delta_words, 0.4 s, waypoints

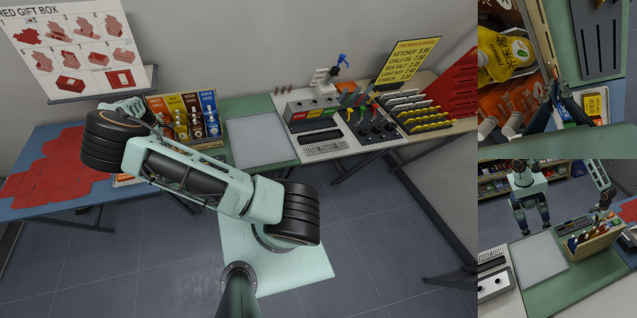R -365 672 464, -1 100 5, 21 5 -98, 3. Base. Camera 757, 0 87 50, 100 0 0

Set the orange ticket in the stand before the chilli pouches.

R right 1 down 3 close 3 B500500500
